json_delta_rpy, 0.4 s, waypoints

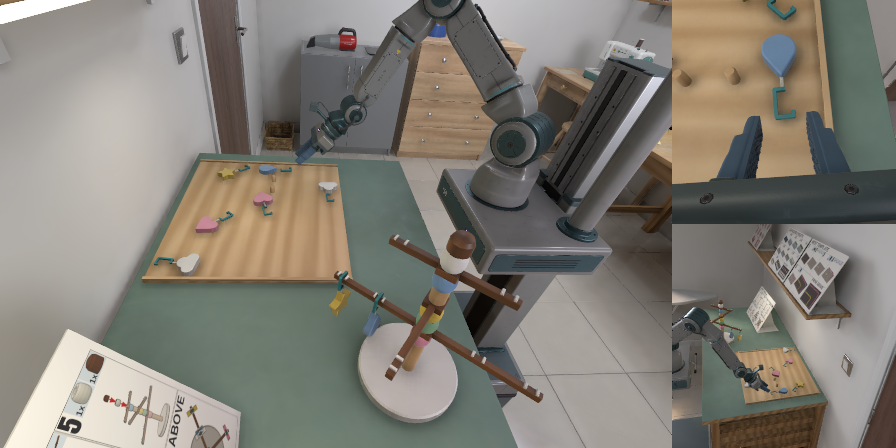R 598 -247 65, 70 3 -71, 5 -100 1, 36. Base. Camera 587 721 597, -10 -76 -64, -99 6 8

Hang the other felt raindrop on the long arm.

{"arm": {"position": {"x": 30.2, "y": 1.5, "z": -40.0}, "rotation": {"roll": 0.1, "pitch": 0.0, "yaw": 1.5}}, "base": {"forward": 0.1, "left": 0.0, "turn_left": 0.0}}
